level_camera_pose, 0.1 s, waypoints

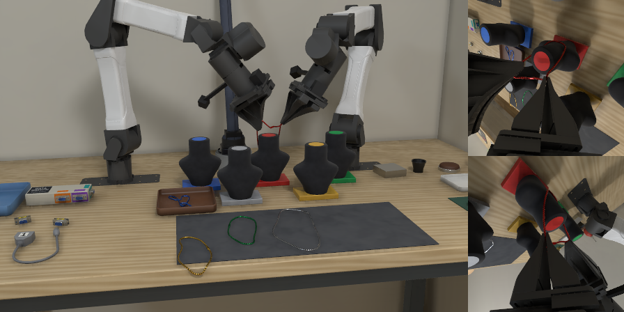R 49 242 1129, 61 78 11, 31 -37 88, 2. L 116 232 1144, -56 83 -9, 82 56 10, 3. Camera 389, -1 27 96, 100 2 0
R512561532561578511531463588002 L529558536444583491582556510003

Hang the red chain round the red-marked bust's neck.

R513562530561578511529464589002 L529559534443582491581557509003
